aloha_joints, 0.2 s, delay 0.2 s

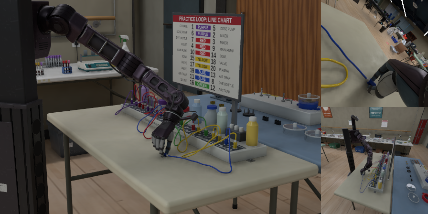R joints 33 47 139 49 -103 -69 96, -22 -595 13, 2 5 -100, -94 33 0, 5, tips 13 26 104, 13 51 105, 5 36 62, -8 34 56, -18 33 50. Torso joints 706. Base. Camera -1453 -1005 526, 93 28 -22, 28 -96 0
[0.572, 0.821, 2.431, 0.848, -1.790, -1.212, 1.678, 0.06, 0.013, 0.026, 0.104, 0.013, 0.051, 0.105, 0.005, 0.036, 0.062, -0.008, 0.034, 0.056, -0.018, 0.033, 0.050, 0.706, 0.000, 0.000, 0.000]

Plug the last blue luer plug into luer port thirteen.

[0.563, 0.824, 2.436, 0.838, -1.789, -1.213, 1.683, 0.00, 0.014, 0.032, 0.103, 0.014, 0.043, 0.104, 0.005, 0.036, 0.061, -0.008, 0.034, 0.055, -0.018, 0.033, 0.050, 0.706, 0.000, 0.000, 0.000]
